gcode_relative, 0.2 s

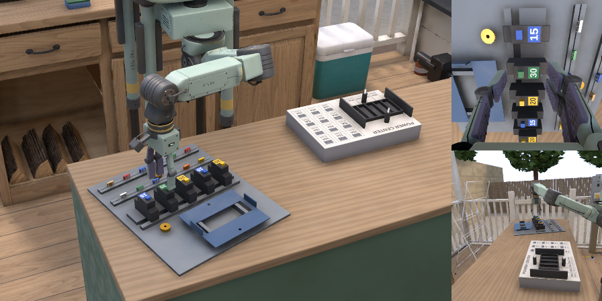R 702 -306 970, 0 0 -100, -97 -25 0, 57. Base. Camera 2031 -745 2005, -75 34 -56, 41 91 2

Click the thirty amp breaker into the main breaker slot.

G91 G1 X0.6 Y-1.2 Z-7.9 A-0.1 B0.0 C0.5 S56.9
